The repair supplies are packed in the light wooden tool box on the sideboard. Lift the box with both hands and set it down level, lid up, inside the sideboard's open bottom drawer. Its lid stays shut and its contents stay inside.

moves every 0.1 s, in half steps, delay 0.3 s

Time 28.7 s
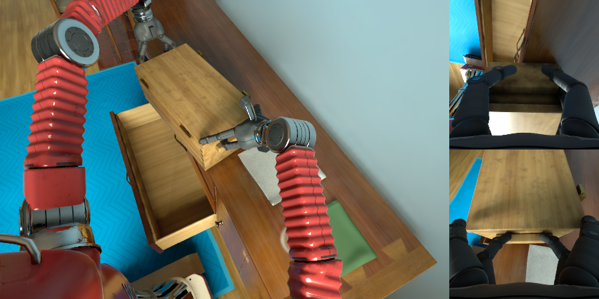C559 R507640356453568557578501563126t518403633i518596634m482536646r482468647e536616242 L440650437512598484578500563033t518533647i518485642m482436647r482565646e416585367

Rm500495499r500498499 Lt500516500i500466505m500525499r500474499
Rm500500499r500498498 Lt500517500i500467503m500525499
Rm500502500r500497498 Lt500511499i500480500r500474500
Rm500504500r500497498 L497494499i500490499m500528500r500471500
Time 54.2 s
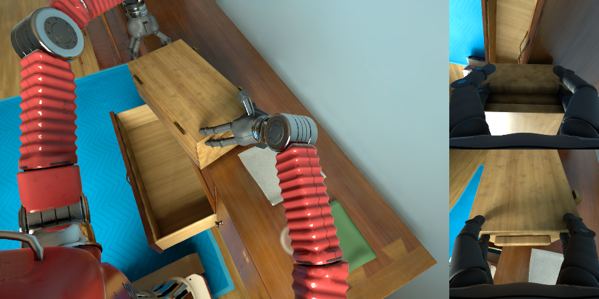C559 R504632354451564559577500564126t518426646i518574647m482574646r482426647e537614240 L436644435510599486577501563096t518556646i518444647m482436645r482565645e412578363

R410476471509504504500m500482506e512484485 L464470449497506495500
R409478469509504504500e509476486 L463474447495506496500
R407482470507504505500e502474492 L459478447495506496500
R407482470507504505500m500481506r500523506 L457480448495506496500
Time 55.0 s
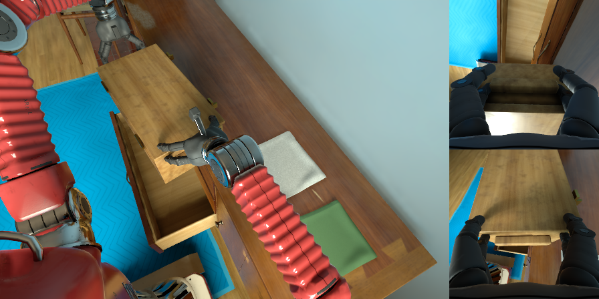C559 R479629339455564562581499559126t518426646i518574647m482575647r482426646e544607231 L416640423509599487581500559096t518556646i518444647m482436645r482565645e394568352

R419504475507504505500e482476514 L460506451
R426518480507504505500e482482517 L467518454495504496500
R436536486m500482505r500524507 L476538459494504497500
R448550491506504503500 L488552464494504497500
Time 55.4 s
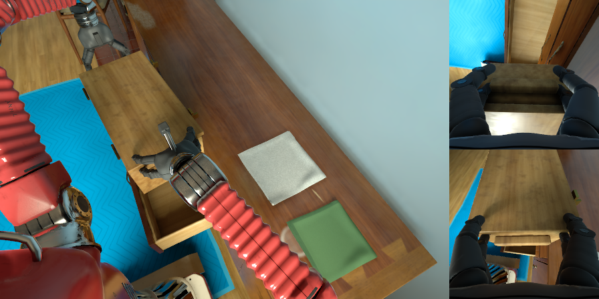C559 R465631331456563564582499557126t518426646i518574647m482574647r482426646e544601230 L405642416509599486582501557096t518556646i518444647m482436645r482565645e387564346

R463560499 L500566470
R472568506 L507572474
R478568509e495560521 L513572477493502495500
R481568510509502504500e494562519 L516572478
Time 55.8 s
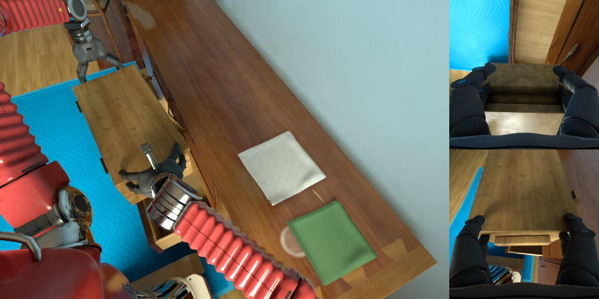C559 R456643326458564565584499555126t518426646i518574647m482574647r482426647e542601232 L398653412508599486584501555096t518556646i518444647m482436645r482565645e381566344

R481566512e493568517 L516574478494502497500
R481570512e491576516 L515576476494502497500
R481568512e488578515 L517574477
R481568512508502502500r500523506e488582511 L517574477494502497500
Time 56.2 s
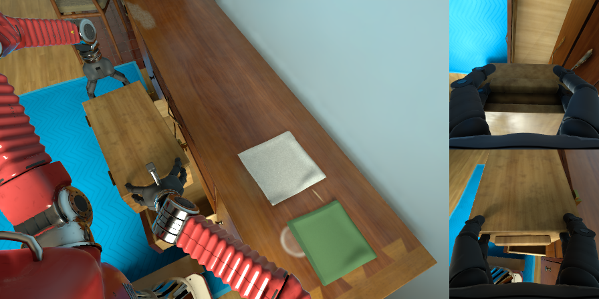C559 R455660325458563565584499554126t518426646i518574647m482574647r482426647e542611234 L397671412509599485584501554096t518556646i518444647m482436645r482565645e379573348

R481560515m500481505e485576510 L518568479
R482548517e484564508 L518558479494502497500
R481538515r500523505e486556507 L517546477
R481528515 L519534476
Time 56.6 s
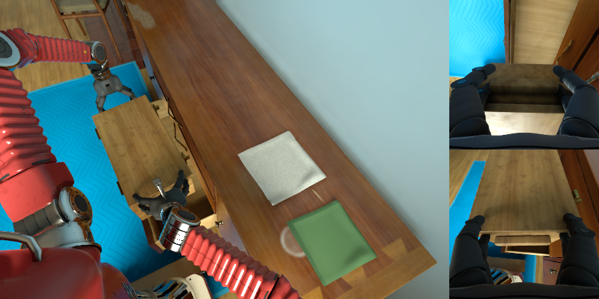C559 R454678324459563566585500553126t518426646i518574647m482574647r482426647e542624235 L398689412508599486585501553096t518556646i518444647m482436645r482565645e379581354

R482516517 L517524477
R482506517 L516514475
L515504474
hold
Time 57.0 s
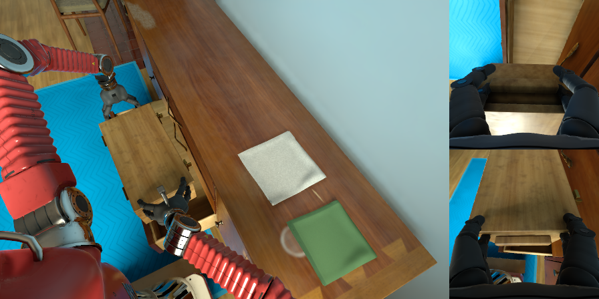C559 R454689324459563566585500553126t518426646i518574647m482575646r482427647e541634235 L398700413508599486585500553096t518556646i518444647m482436645r482565645e380588358

R482480517m500480506r500522506 L516490475
hold
Rm500479506
Rr500521506
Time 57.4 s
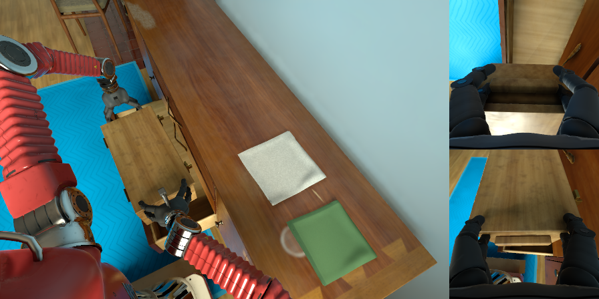C559 R454691324459564566585499553126t518426646i518574647m482575646r482427647e541637234 L399702412508599486585500553096t518556646i518444647m482436645r482565645e380591359

hold
hold
hold
hold
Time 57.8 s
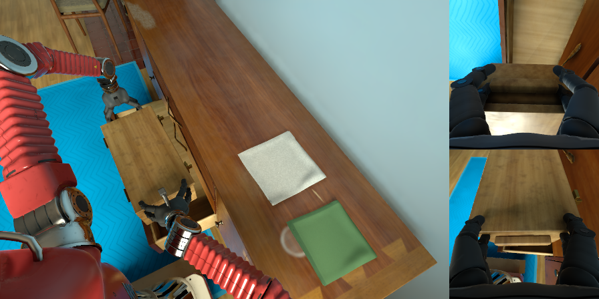C559 R454691324460564566585499553126t518426646i518574647m482575646r482426647e541637234 L399702412508599486585500553096t518556646i518444647m482436645r482565645e380591359

hold
Rm500479506
hold
hold
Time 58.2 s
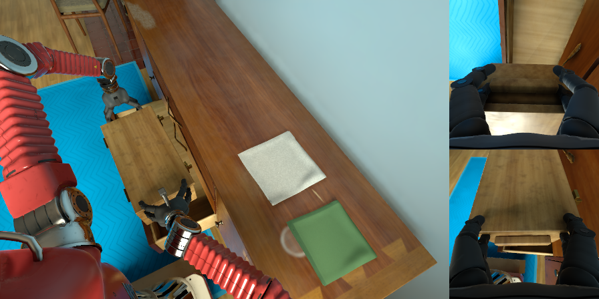C559 R454691324460564566585499553126t518426646i518574647m482574646r482426647e541637234 L399702412508599486585501553096t518556646i518444647m482436645r482565645e380591359

hold
hold
hold
Rm500479506
hold
hold
hold
hold
Rr500521506
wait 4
Rm500479506r500521505
hold
Re489532501
Re486560494
R482480517m500478506e482580487
Re477584487
Re471582488
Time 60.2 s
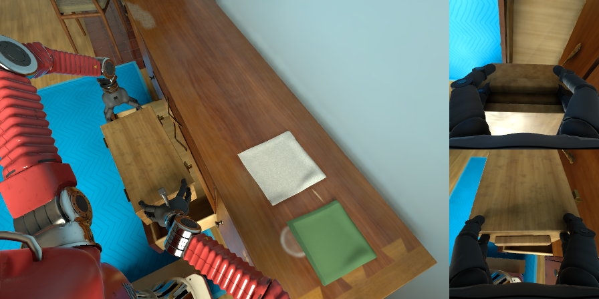C559 R454691324460564566585499553126t518426646i518574647m482574647r482426647e541638234 L399702413508599486585500553096t518556646i518444647m482436645r482565645e380591359

Rr500520506e466584486
Re459582488 L515488476
Re456578489
Rm500477506e450576490
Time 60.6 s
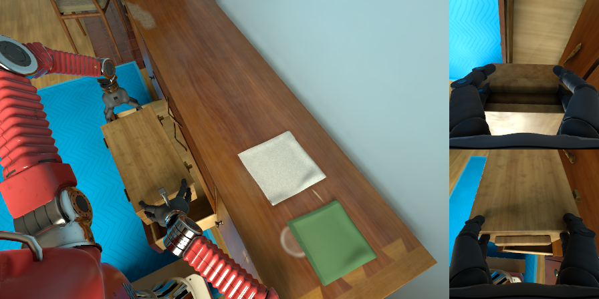C559 R455691324460564566585499553126t518426646i518574647m482575646r482427647e539653230 L399702412508599486585501553096t518556646i518444647m482436645r482565645e380591359

Re445574491
Re438572490
Re434566492
Re431562494
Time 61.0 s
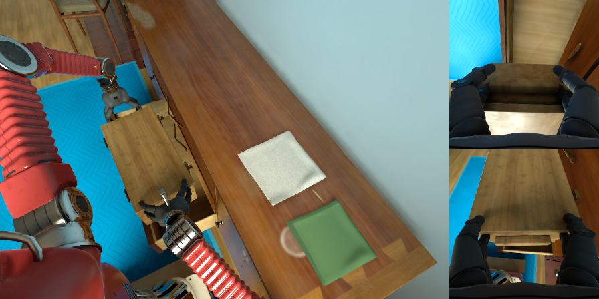C559 R455692324460564565585499553126t518426646i518574647m482574647r482426647e532668225 L398702412508599486585501553096t518556646i518444647m482436645r482565645e380591359

Re425560495
Re423554496
Re437538501
Rr500520505
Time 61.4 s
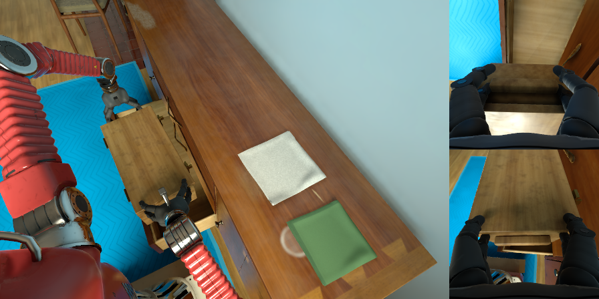C559 R455692324460564565585499553126t518426646i518574647m482574647r482426647e522681222 L398702412508599486585501553096t518556646i518444647m482436645r482565645e380591359

hold
hold
hold
hold
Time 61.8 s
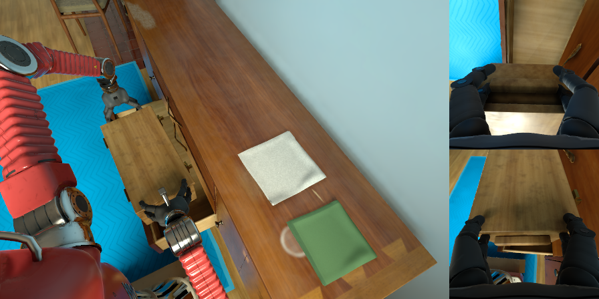C559 R455692324460564565585499553126t518426646i518574647m482574647r482426647e512689220 L398702412508599486585501553096t518556646i518444647m482436645r482565645e380591359

hold
hold
hold
Rm500478505r500520506
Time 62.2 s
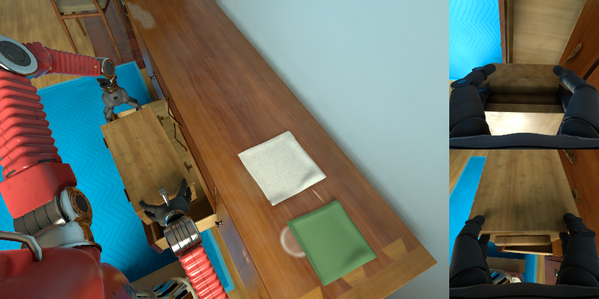C559 R455692324460564566585499553126t518426646i518574647m482574647r482426646e512689220 L398702412508599486585501553096t518556646i518444647m482436645r482565645e380591359

hold
hold
hold
hold
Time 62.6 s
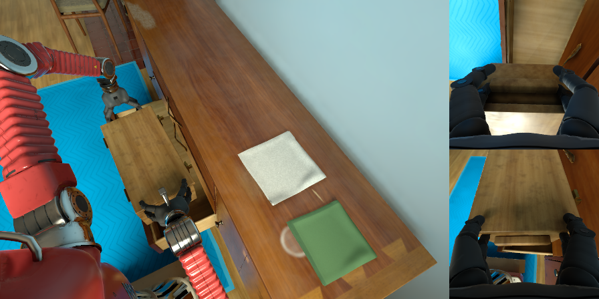C559 R455692324460564566585499553126t518426646i518574647m482574647r482426646e512689220 L398702412508599486585501553096t518556646i518444647m482436645r482565645e380591359

hold
Rm500479506
R481486515r500521506e487510509 L516498475e504504500
R481500515e488526511 L516512475e507516501
R481516515507498505500r500521506e489542513 L515526476492500498500e511528503
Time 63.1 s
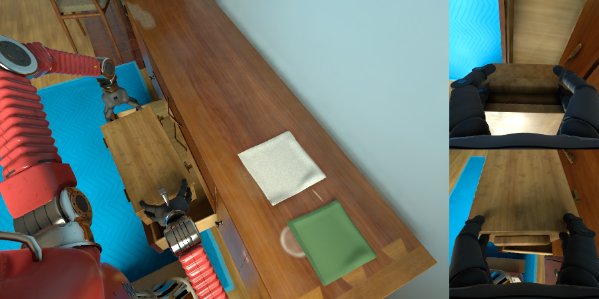C559 R455692324460564566585499553126t518426646i518574647m482573646r482425646e512689220 L398702412508599486585501553096t518556646i518444647m482436645r482565645e380591359

R480526517e490550512 L516536478e514536504
R479534516510500506500m500479506e489556508 L515546476e514542506
R481530515e489554510 L516542475e511540503
R481526515e490552512 L516536475e511538503
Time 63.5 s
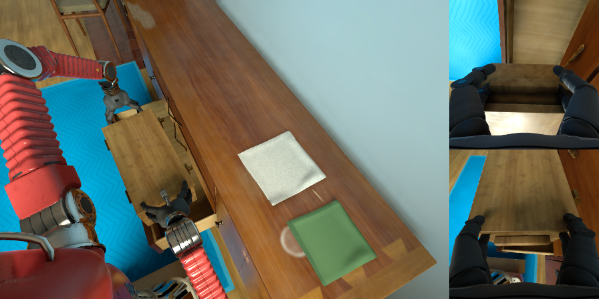C559 R455696324460564565585500553126t518426646i518574647m482574647r482426647e512694220 L398707412508599485585501553096t518556646i518444647m482436645r482565645e382594359

R482520517509498504500e488550515 L516530475e512534501
R481522515e488552515 L515532476e513534502
R482518517r500521505e491550516 L516532475e513534502
R482516517m500479506e491548516 L515530476e512534501
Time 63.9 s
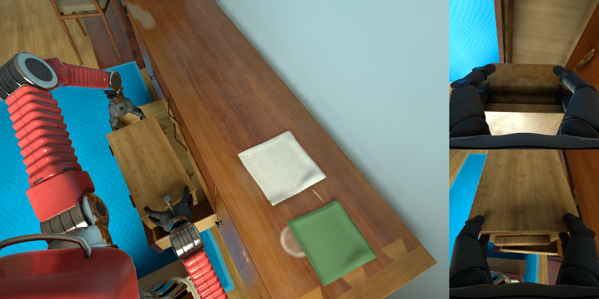C559 R455707324459564566585500552126t518426646i518574647m482574647r482426647e512705220 L398717412507599485585502553096t518556646i518444647m482436645r482565645e384603361

R481518515e490548515 L515532476e512534501
R481520515e490550515 L515532476e512536501
R482518517e491550516 L515530476e512532501
R482516517e491548516 L515526476e511532499
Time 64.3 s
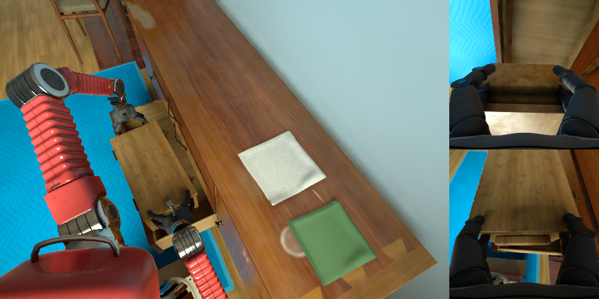C559 R454716324459564565585500553126t518426646i518574647m482574647r482426647e512716221 L398726412507599485585502553096t518556646i518444647m482436645r482565645e387611361

R483512516e490546519 L516522475e511528499
R483500516510500502500e491538521 L517514477493500495500e509520495
Rm500478506
Rr500520506 L515488476
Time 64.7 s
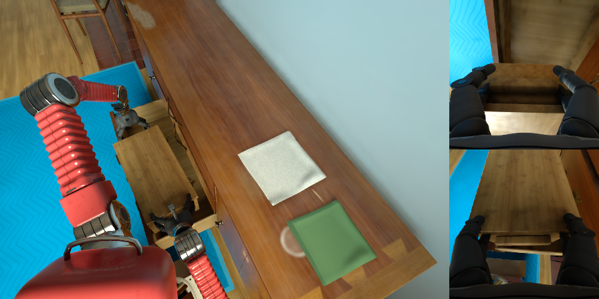C559 R454725324459564565585500553126t518426646i518574647m482575647r482427647e512726222 L398735412507599485585501553096t518556646i518444647m482436645r482565645e390619362

L515486476493500495500
L515492476
hold
Rm500479505
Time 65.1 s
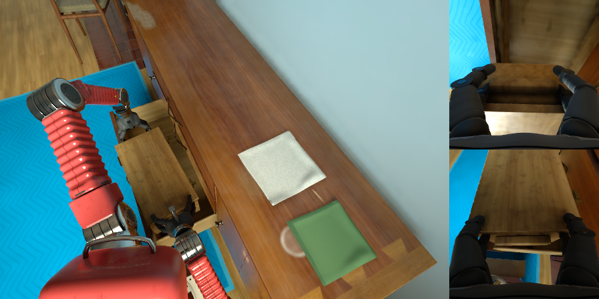C559 R454727324460564566585499553126t518426646i518574647m482574647r482426646e512731224 L399738413508599486585501552096t518556646i518444647m482436646r482565645e391622362

R482480517
hold
hold
hold
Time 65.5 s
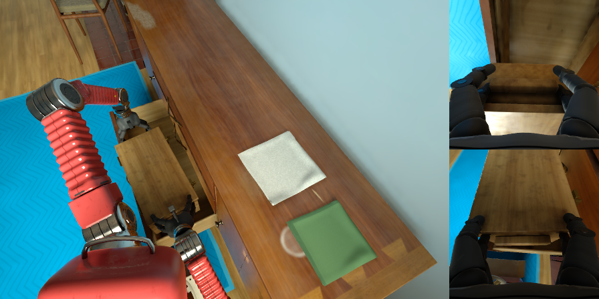C559 R454727324460564566585499552126t518426646i518574647m482574647r482426647e512731224 L399738413508599485585500552096t518556646i518444647m482436645r482565645e391622362

hold
hold
hold
hold
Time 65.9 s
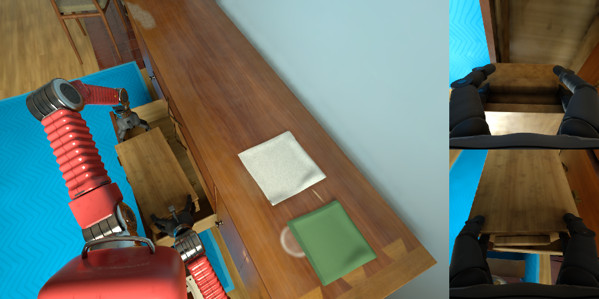C559 R454727324460564566585499552126t518426646i518574647m482574647r482426647e512731224 L399738413508599486585500552096t518556646i518444647m482436645r482565645e391622362

hold
hold
hold
hold
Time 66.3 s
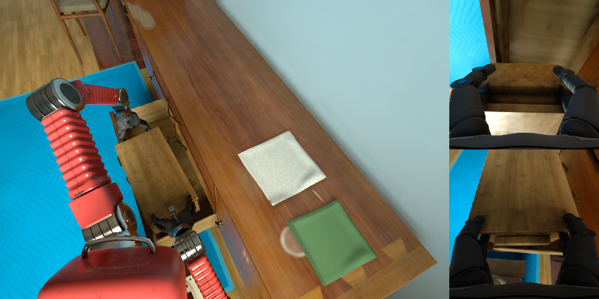C559 R454727324460564566585499552126t518426646i518574647m482574647r482426647e512731224 L399738413508599486585500552096t518556646i518444647m482436645r482565645e391622362

hold
Rm500480506
hold
hold
hold
Rr500521505
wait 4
Rm500480505
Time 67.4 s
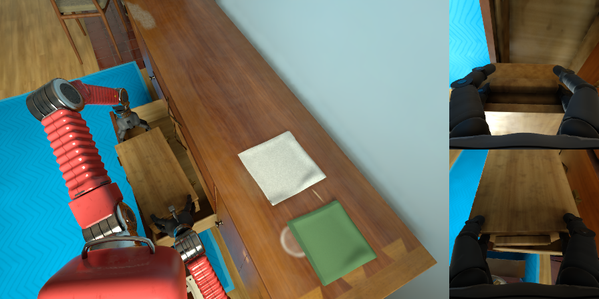C559 R454727324460564566585499553126t518426646i518574647m482574647r482426647e512731224 L399738413508599486585500552096t518556646i518444647m482436645r482565645e391622362

hold
Rr500520506
hold
hold
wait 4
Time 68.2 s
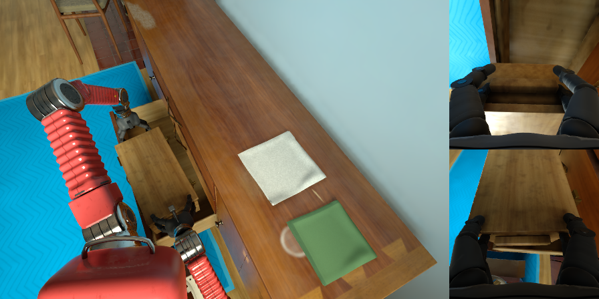C559 R454727324460564566585499552126t518426646i518574647m482574647r482426647e512731224 L399738413508599486585500552096t518556646i518444647m482436645r482565645e391622362

hold
Rm500480506r500521506
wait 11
Rm500480505
hold
hold
hold
hold
hold
hold
Rr500520505
hold
hold
hold
hold
hold
Rm500481506
hold
Rr500520506
hold
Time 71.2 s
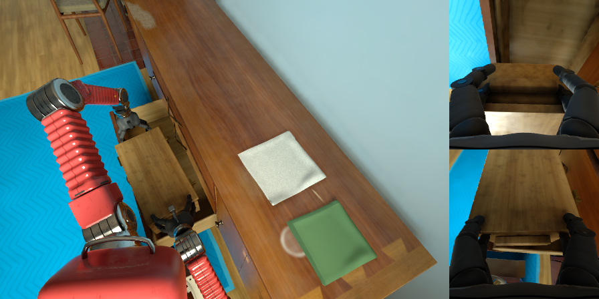C559 R454727324460564566585499552126t518426646i518574647m482574646r482426646e512731224 L399738413508599486585500552096t518556646i518444647m482436645r482565645e391622362

hold
hold
hold
hold
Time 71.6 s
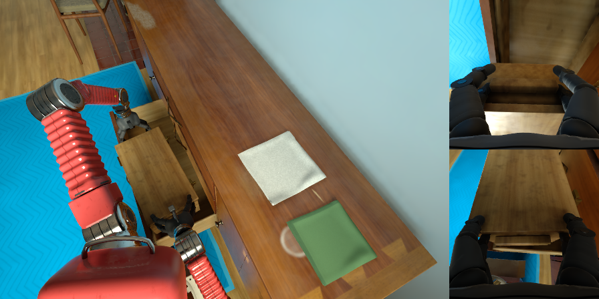C559 R454727324460564566585499553126t518426646i518574647m482574647r482426647e512731224 L399738413508599486585500552096t518556646i518444647m482436645r482565645e391622362

hold
hold
hold
hold
Rm500480505
hold
hold
Rm500481505
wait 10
Rr500520505
hold
hold
hold
Rm500481505
hold
hold
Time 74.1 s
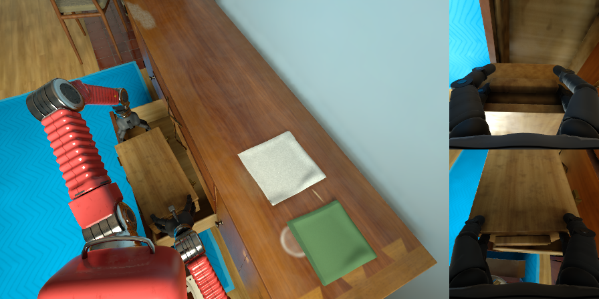C559 R454727324460564566585499553126t518426646i518574647m482574646r482426646e512731224 L399738413508599486585500552096t518556646i518444647m482436645r482565645e391622362

R481480515 L517490477493502495500
R478480514511502503500 L520492478
R475480513512504501500 L523492479494504492500
R474480511512504498500m500481506r500519506 L525494480495506491500
R472482510512506498500 L526496481496508488500
R469484510513506495500 L529498482496508488500
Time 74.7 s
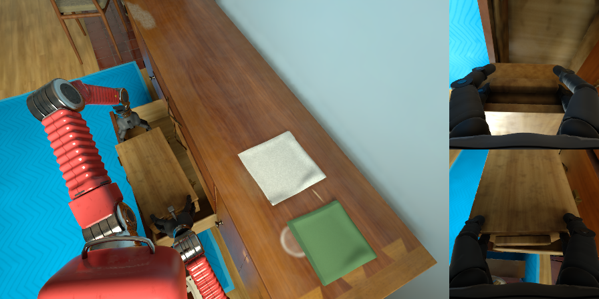C559 R454727324461564566586499552126t518426646i518574647m482574646r482426646e512731224 L399738413509599486586500551096t518556646i518444647m482436645r482565645e391622362

R467488511513506495500r500520506 L526502481496508488500
R469494510515504494500 L525508478497508486500
R469504510514502493500 L517518473497506486500
R472510510514500493500 L512524471495504487500
